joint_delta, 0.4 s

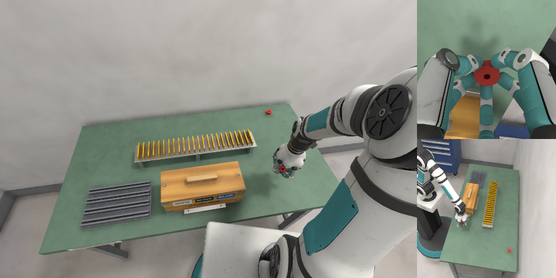R joints 10 11 133 0 36 -166, 432 -68 136, 0 -1 -100, -91 41 -1, 27, tips 0 -21 146, 22 -7 146, 13 18 146, -13 18 147, -20 -6 147. Torso joints 667. Base. Camera 16 195 826, 61 7 -79, 12 -99 0

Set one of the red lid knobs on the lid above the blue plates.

R364435514506552495485t500510495i488505494m493491494r507489494l513502494 B500500500
